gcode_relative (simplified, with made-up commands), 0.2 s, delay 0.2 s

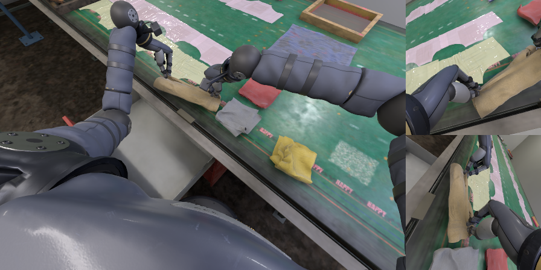R 509 143 893, 5 -4 -100, 58 82 0, 0, tips 14 36 125, 24 46 124, 8 49 126, -10 43 56, -22 42 51. L 539 353 884, -31 -17 -94, -93 24 27, 0, tips 15 -40 125, 26 -48 125, 5 -48 126, -10 -43 56, -22 -41 51. Base. Head 22 62. Camera 110 24 1348, 43 18 -88, 38 -93 0

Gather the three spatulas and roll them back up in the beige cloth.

T1 G91 G1 X2.7 Y-0.4 Z-0.5 A0.1 B-0.3 C0.0 S16.9
T1 M100 (thumb) -1.0 -16.1 3.0
T1 M100 (index) 1.4 14.2 1.1
T1 M100 (middle) 0.8 15.3 1.6
T1 M100 (ring) 0.0 -0.5 2.0
T1 M100 (little) 0.5 -2.0 5.2
T2 G91 G1 X3.1 Y-0.2 Z-0.1 A0.0 B0.0 C0.0 S13.7
T2 M100 (thumb) -0.9 17.2 3.6
T2 M100 (index) 0.6 -11.8 1.4
T2 M100 (middle) 0.6 -15.4 2.5
T2 M100 (ring) 0.0 1.2 5.1
T2 M100 (little) 0.3 0.5 3.3
